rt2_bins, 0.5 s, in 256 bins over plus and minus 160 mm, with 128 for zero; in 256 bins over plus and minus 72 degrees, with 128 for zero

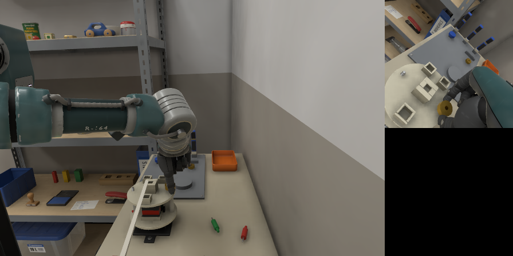R 468 -305 105, 1 -1 -100, 18 98 0, 11, tips 13 27 124, 17 62 126, 7 44 70, -10 41 61, -22 41 56. Base. Camera 389 -794 397, 26 92 -30, 96 -29 -4

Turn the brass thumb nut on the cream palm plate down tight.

0 128 128 128 128 128 128 209 121 113 131 130 142 131 128 128 128 128 128 128 128 128 128 128 128 128
